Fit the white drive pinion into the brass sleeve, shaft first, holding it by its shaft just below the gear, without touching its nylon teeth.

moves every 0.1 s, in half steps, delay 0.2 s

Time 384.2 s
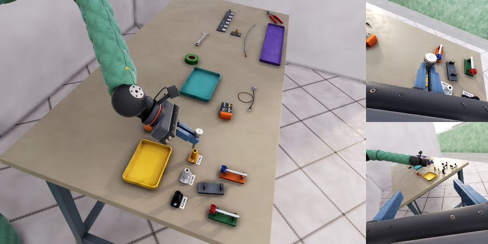C544 R410595262567516573572513432110e307688192 L524636370585551492491499400006e414557472

L498498498500498490500e515500484
L500500498497498481500e517496480
L500502498498500484500
L498500498
L498502500e513490482
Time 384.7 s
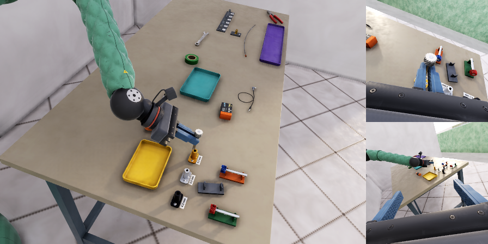C544 R410595262567516573572513432110e307688192 L524636369589544492492499400006e415557471

L498502500e514482478
L498502500e516482474
L496504499e513482480
L496504499e516490478
L496508499
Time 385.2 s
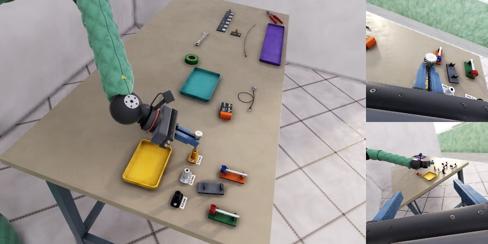C544 R410595262567516573572513432110e307688192 L524638369590543492491500400006e416554469

L496512499
L498510500
L498504500
L496500499
L496498499
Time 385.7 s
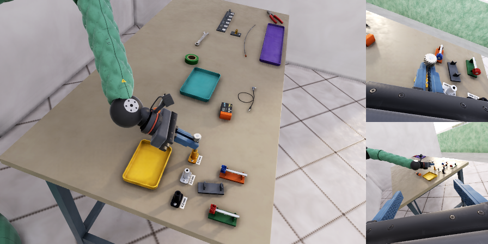C544 R410595262567516573572513432110e307688192 L524641369590543492491499400006e417554468

hold
hold
hold
L496496499499500504500
L496496499501500506500
L496496501500500510500
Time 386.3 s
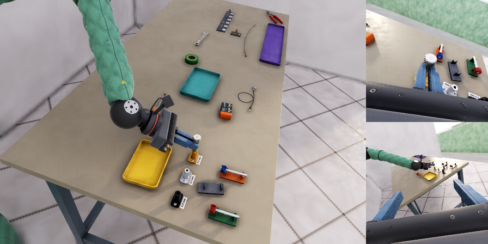C544 R410595262567516573572513432110e307688192 L524642369590543492491499400006e417554468

L494494501500500512500
L494494501500500512500
L494494499502500510500
L494494499501500506500
hold
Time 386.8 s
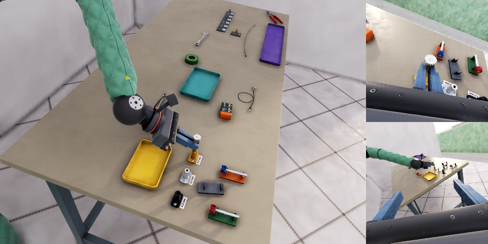C544 R410595262567516573572513431110e307688192 L524642369585551492491499400006e417550466

L494494501500500502500
hold
hold
hold
L492496501500498498500
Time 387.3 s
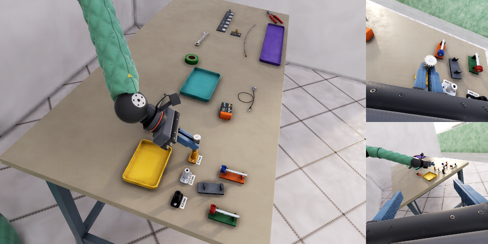C544 R410595262567516573572513432110e307688192 L524642369584553492491499400006e417549466

L492498501501498496500
L492504501
L492508501
L496496499500500500500
L496496501500500502500
